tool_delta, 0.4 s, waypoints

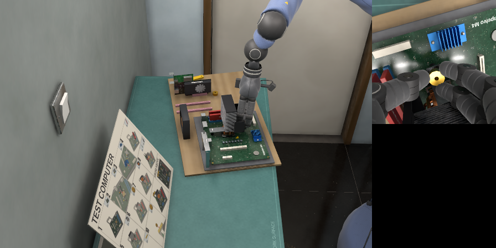R 175 1065 1205, -11 98 -18, -19 -19 -96, 9, tips 0 -17 176, 15 16 178, -15 14 178. Base. Camera 1939, -2 67 74, 100 3 0

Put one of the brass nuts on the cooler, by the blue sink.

R501499504500500500491t500509497i500492497m500494498 B500500500
